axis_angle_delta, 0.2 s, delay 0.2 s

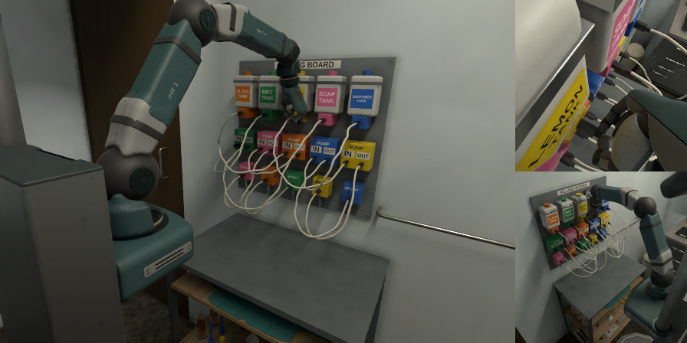R 670 -42 483, 34 56 -75, 0 -80 -60, 0, tips 12 37 104, 19 52 109, 7 45 63. Base. Camera -251 -489 591, 82 50 -28, 53 -85 3

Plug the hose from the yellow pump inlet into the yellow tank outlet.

position: -0.2 0.1 0.2; rotation: -0.24 -0.63 0.74 0.2; gripper: 2.4; thumb: 0.5 -1.7 0.1; index: -0.3 2.4 -0.2; middle: -0.1 -0.1 1.0
base: 0.0 0.0 0.0
